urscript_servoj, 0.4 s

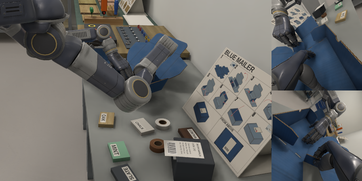R joints 33 57 -59 67 79 -68 -77, 610 -121 78, 35 5 -93, 4 100 7, 0, tips 13 38 124, 22 51 124, 5 51 125, -10 41 58, -21 40 53. L joints 16 49 -50 61 68 -75 -60, 548 24 11, 1 -2 -100, -11 99 -2, 96, tips 16 20 119, 21 -113 120, 6 -114 121, -12 -114 117, -28 -111 98. Torso joints 552. Base. Camera -313 -978 649, 62 64 -45, 74 -67 7
servoj([0.5836, 0.9974, -1.0345, 1.1766, 1.3819, -1.1929, -1.3425]) # right
rq_move(255) # right
set_thumb([0.013, 0.038, 0.124]) # right
set_index([0.022, 0.051, 0.124]) # right
set_middle([0.005, 0.051, 0.125]) # right
set_ring([-0.010, 0.041, 0.058]) # right
set_little([-0.021, 0.040, 0.053]) # right
servoj([0.2799, 0.8596, -0.8712, 1.0655, 1.1889, -1.3143, -1.0454]) # left
rq_move(0) # left
set_thumb([0.016, 0.020, 0.119]) # left
set_index([0.021, -0.113, 0.120]) # left
set_middle([0.006, -0.114, 0.121]) # left
set_ring([-0.012, -0.114, 0.117]) # left
set_little([-0.028, -0.111, 0.098]) # left
set_torso([0.552])
set_base([0.000, 0.000, 0.0000])

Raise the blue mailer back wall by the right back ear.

servoj([0.7162, 0.8545, -1.0948, 1.3940, 1.2673, -1.1345, -1.3424]) # right
set_thumb([0.020, 0.067, 0.110]) # right
set_index([0.020, 0.040, 0.119]) # right
set_middle([0.005, 0.036, 0.116]) # right
set_ring([-0.010, 0.041, 0.057]) # right
set_little([-0.021, 0.041, 0.052]) # right
servoj([0.2687, 0.8616, -0.8799, 1.0375, 1.1710, -1.3059, -1.0360]) # left
set_thumb([0.018, 0.019, 0.120]) # left
set_middle([0.001, -0.108, 0.124]) # left
set_torso([0.551])
set_base([0.000, 0.000, 0.0005])
